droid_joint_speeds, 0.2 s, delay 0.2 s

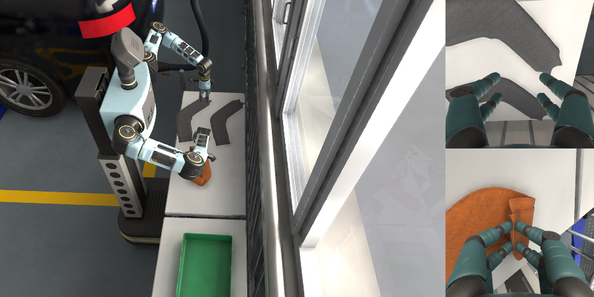R joints 70 14 -111 95 -104 94 20, 314 -94 43, -18 -44 -88, -33 -82 47, 1, tips 19 -17 130, 19 0 130, -19 -1 129, -19 -17 130. L joints 90 95 -114 123 76 -70 -63, 332 395 126, 0 0 -100, 5 100 0, 58, tips 19 37 131, 19 -37 131, -19 -37 131, -19 37 131. Torso joints 729. Base. Camera 466 -1037 1462, -1 62 -79, 100 4 2

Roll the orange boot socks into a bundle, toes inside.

[0.12, 0.19, 0.11, 0.34, -0.05, -0.10, 0.09, 0.92, 0.000, -0.102, 0.027, 0.000, 0.166, 0.060, 0.000, 0.167, 0.060, 0.000, -0.117, 0.040, 0.00, 0.00, 0.00, 0.00, 0.00, 0.00, 0.00, 0.47, 0.000, 0.000, 0.000, 0.000, 0.000, 0.000, 0.000, 0.000, 0.000, 0.000, 0.000, 0.000, 0.000, 0.000, 0.000, 0.00]
